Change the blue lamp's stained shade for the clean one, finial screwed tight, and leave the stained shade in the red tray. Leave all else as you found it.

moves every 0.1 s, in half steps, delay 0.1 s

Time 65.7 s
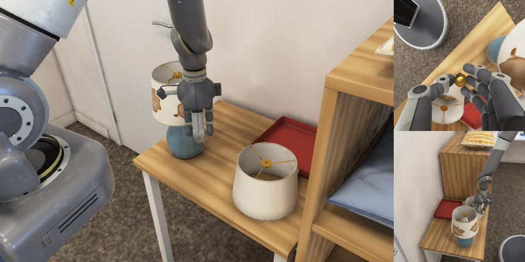C535 R492642445499600500506500600023t500478676i530516676m500524679r470515676e482487398

R500608500502558499500
R500606500502538499500
R500594500502520499500
R498580501
R498560501
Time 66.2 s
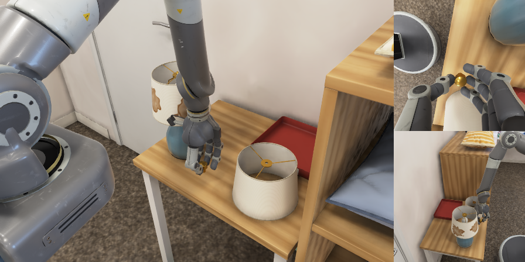C535 R492674444500600500551501586023t500478676i530517676m500524679r470515676e483512417

R500544500
R500532500
R500528500
R500516500
R498506501
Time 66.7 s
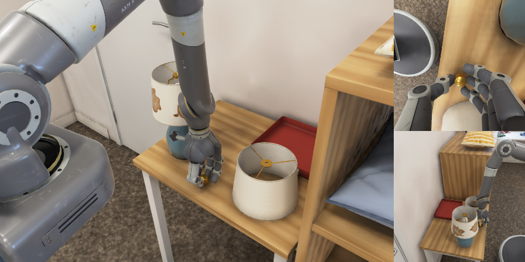C535 R492684445500600500551500586023t500478676i530517676m500524679r470515676e483519420

Rt500508497i500499500r500499500
Rm500488496
Rt500507498m500490497
Rt500503499m500496499
Rt500499500i500501500m500501500r500501500
Rt500498500i500503500m500502500r500503500
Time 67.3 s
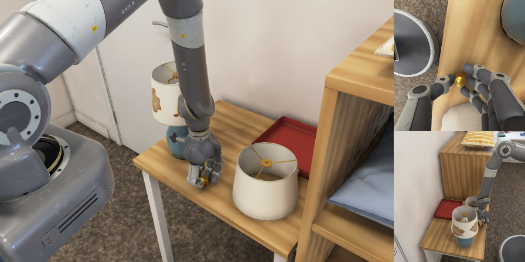C535 R492685445500600500551500586024t500478676i530516676m500525678r470514676e483520421

Rt500497500i500505500m500503500r500505500
Rt500496500i500505500m500504500r500505500
Rt500494500i500507501m500504500r500509501
Ri500506501m500500499r500508501
Ri500505501r500506501
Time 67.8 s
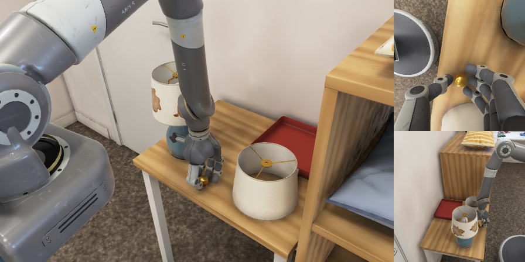C535 R492685445500600500551500586034t500473676i530523677m500530679r470522677e483520421

Ri500503501m500498500r500504501
R500498500
R500474500
R500440500500502500500i500501500
R500414500504512500500
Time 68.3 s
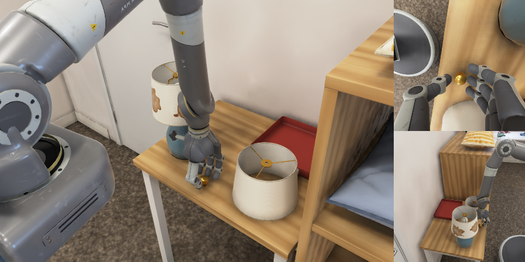C535 R492679445500600500551500586034t500470676i530527678m500528678r470527678e482514419

R500402500510524502500
R503400501513532505500
R503398503516536506500
R502398506518540506500
R499398509518540506500
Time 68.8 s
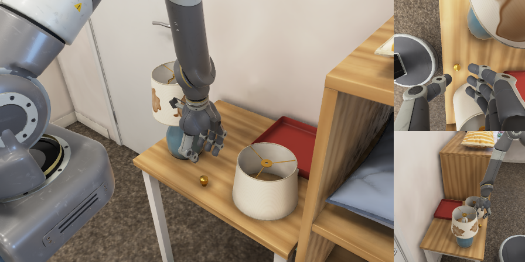C535 R492654446499599512572492569034t500470676i530527678m500528678r470527678e482495406

R499400513518540506500
R503400518518540506500
R504402524518540507500
R502404532518542507500
R504406540519542505500
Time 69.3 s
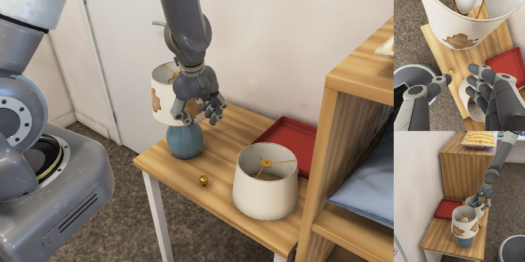C535 R493626451502596529593487535034t500470676i530527678m500528678r470527678e476475387

R502410547519542505500
R503422559520544507500
R505434574520546507500
R506458580519544505500
R505478583519542505500
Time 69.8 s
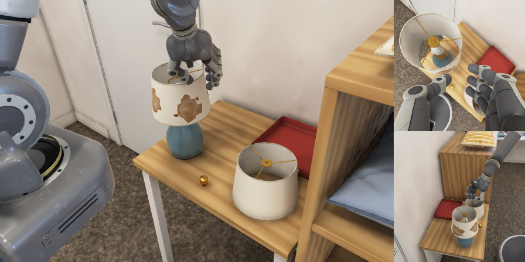C535 R494604470514589544599490487034t500470676i530527678m500528678r470527678e459465383

R504496570517534504500
R504506557512526502500
R502508536506516500500
R500504515504506498500
hold
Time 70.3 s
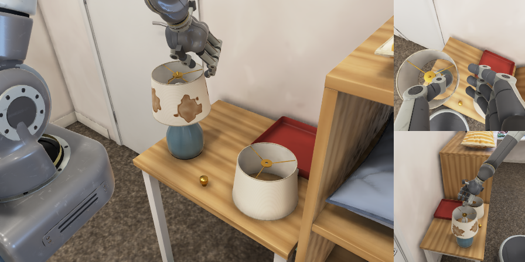C535 R495604483522585548594495466034t500470676i530527678m500528678r470527678e453468393

hold
hold
hold
R499522498t500501500m500499500
R499544498t500505499i500498500m500497499r500498500
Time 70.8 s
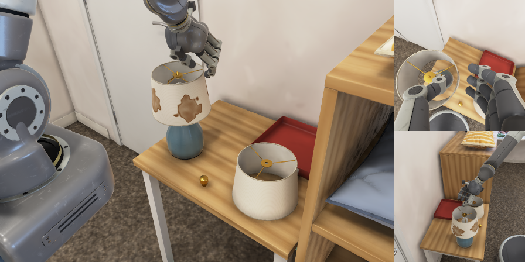C535 R495604483523584548594495466034t500470676i530527678m500528678r470527678e453468394

R500554500t500503500i500497500m500496500
R501550502t500505499m500497500r500498500
R500544500t500511497i500494499m500494499r500494499
R499536498t500501500i500499500m500499500r500499500
R500522500t500506498i500496499m500496499r500497499
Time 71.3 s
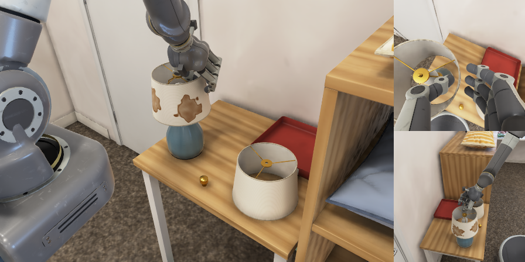C535 R495619483523585548594495466020t500479674i530523677m500522678r470523677e461476401

Rt500495502i500501501m500502501r500501501
hold
hold
Rt500503501i500496500m500496500r500496500
Ri500494500m500494500r500495500
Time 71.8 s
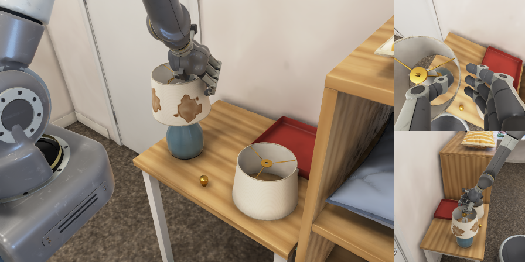C535 R495620483523585548594495466024t500475676i530522678m500522678r470523678e462476401

Rt500505500r500495500
Rt500505500i500494500m500494500r500495500
Rt500505500i500494500m500494500r500495500
Rt500505500i500494500m500494500r500495500
Rt500505500i500494500m500494500r500495500
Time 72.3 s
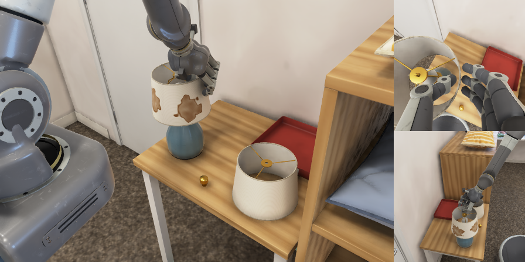C535 R495620483523585548594495466007t500483676i530513678m500513679r470515678e462476401

Rt500505500i500494500m500494500r500495500
Rt500505500i500495500r500495500
Rt500501500m500499499r500495500
Rt500509496i500496498m500493497r500496498
Rt500518491i500491496m500488495r500492496
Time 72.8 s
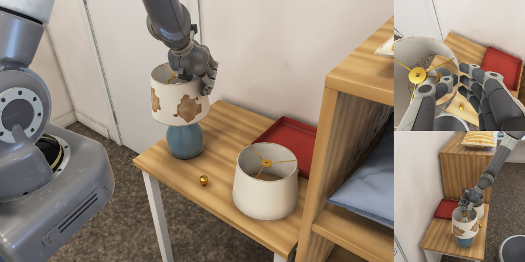C535 R495620483523585548594495466001t500486676i530507679m500511679r470508678e462476401

R499496498t500525486i500487493m500483492r500489494
R499478498i500488494r500490495
R498456501t500524487i500488494m500483492r500490495
R497434499i500489495m500483493
R499418498r500489495
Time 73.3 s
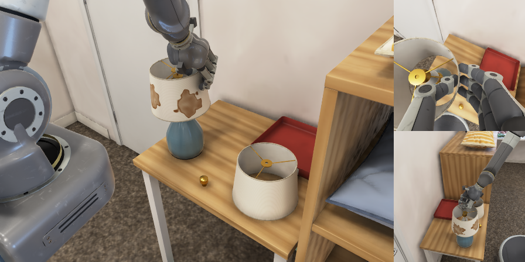C535 R495613483523585548594494466000t500489675i530505677m500509678r470507677e459474399

R502404499
R500396500
R501392502
R508398499
R543422493498504501500
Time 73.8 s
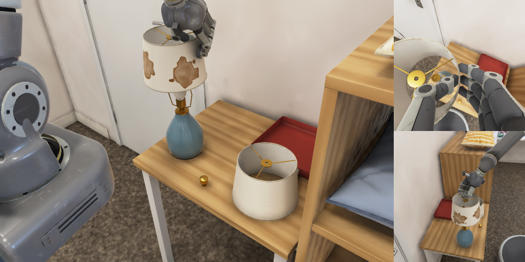C535 R495586482523584549594495466000t500489675i530504677m500509678r470508677e445462386

R579448486500508500500
R600476484500510500500
R605492482501508502500
R605500482500508500500
R605500482500510500500
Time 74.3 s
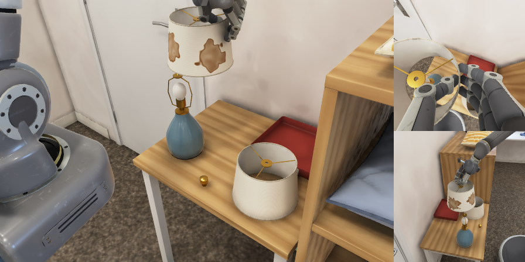C535 R518577478526585547591495459000t500489675i530504677m500509678r470508677e448461382

R603500482500510500500
R603498482502510499500i500491496m500483492
R604498480502510499500
R604498480500510500500
R603500482500510500500e554528510
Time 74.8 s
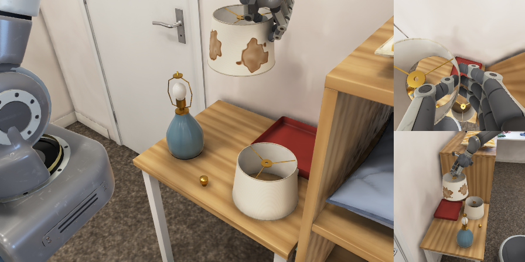C535 R547577473530585544587495451000t500489675i530504677m500509678r470508677e461467386

R603502482500510500500
R602510479502512499500
R597522478502514499500
R584546482502516499500
R570570486502516499500
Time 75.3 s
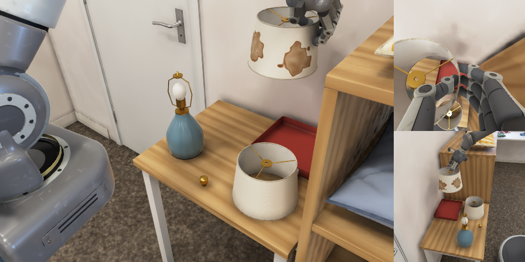C535 R574580468534585540581495442000t500489675i530504677m500509678r470508677e476476390

R553588486502514499500
R537596489501512497500
R522600491499510498500
R513602495500510500500
R505606496502510499500
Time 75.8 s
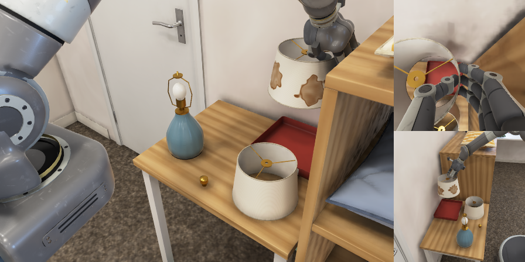C535 R587609464539585535573495432000t500489675i530504677m500509678r470508677e490494398

R500606496502508499500
R494606496502508499500
R492604497502510499500
R491598499500510500500i500492496m500482491
R493590499500508500500
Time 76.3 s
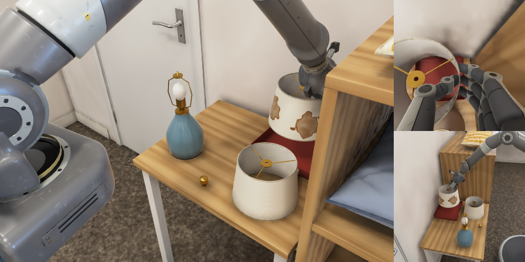C535 R586635463542585533568495426000t500489675i530504677m500509678r470508677e496507402

R494572496500506500500
R496552495502504499500
R497526499502502499500
hold
R498498501500500500500
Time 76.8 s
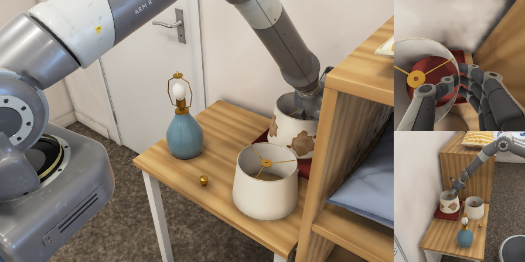C535 R586650463543585531564495424000t500489675i530504677m500509678r470508677e499518405

hold
R500502500
R504516505497500499500
R508530508496500495500
R507538506
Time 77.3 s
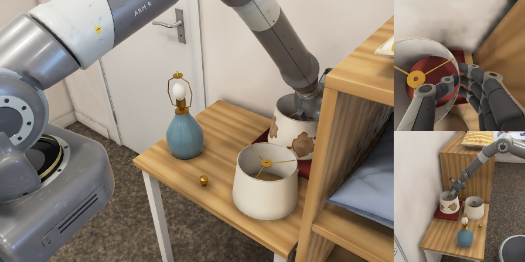C535 R586653464545585529564492424000t500489675i530504677m500509678r470508677e498522409

R503540501
R501536497500500500500
R500530500
R498516501
R500504500
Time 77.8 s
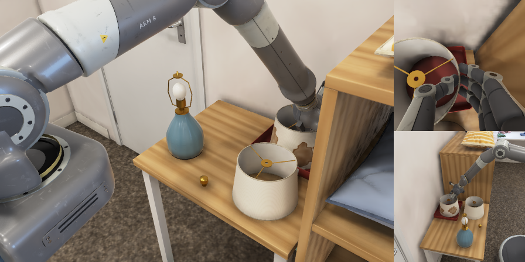C535 R587662464545584528564491424000t500489675i530504677m500509678r470508677e499529410

R499500498
Ri500493497m500481491
Rt500518491i500494498m500486494r500491497
Rt500506497i500498499m500495498r500497499
Rt500499500i500501500m500501500r500501500
R500502500t500498500i500502500m500502500r500502500
